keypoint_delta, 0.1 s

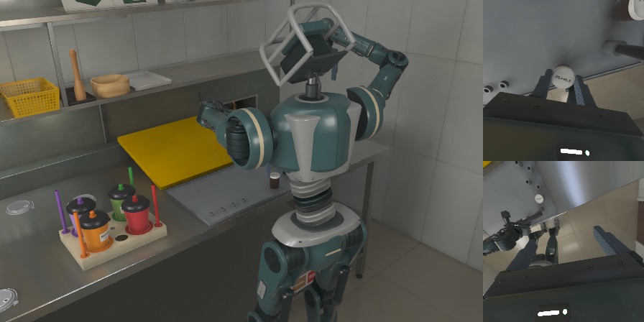R 321 467 1751, 0 100 0, 88 0 48, 110. L 122 826 1610, -1 100 7, 99 0 15, 43. Base. Camera 902, -1 43 90, 100 2 0

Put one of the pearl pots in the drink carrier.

R500500500 L492482497496501500505501499
